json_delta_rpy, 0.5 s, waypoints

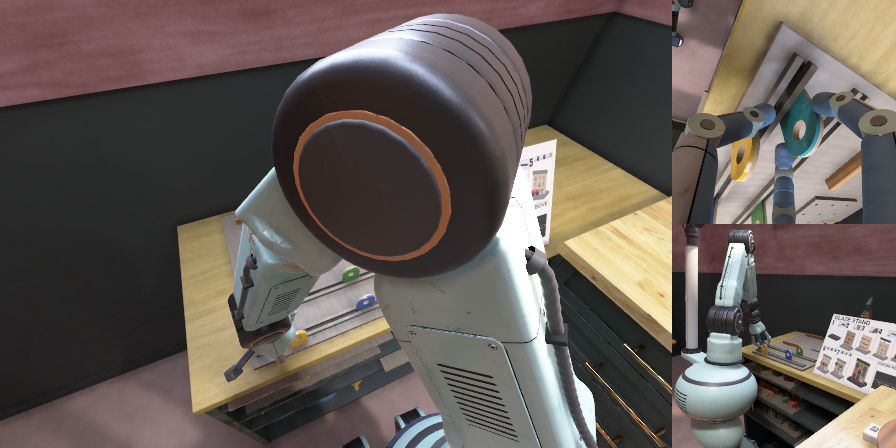R 314 211 56, 24 0 -97, 97 2 24, 42, tips 0 -17 147, 30 17 149, -30 17 149. Base. Camera 45 180 697, 61 -25 -75, -38 -92 0

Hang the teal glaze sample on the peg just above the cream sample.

{"arm": {"position": {"x": 0.0, "y": 0.0, "z": 0.1}, "grip": 0.16, "index": {"index_x": -8.9, "index_y": -4.6, "index_z": -1.4}, "middle": {"middle_x": 8.9, "middle_y": -4.6, "middle_z": -1.4}}, "base": {"forward": 0.0, "left": -0.2, "turn_left": 0.0}}
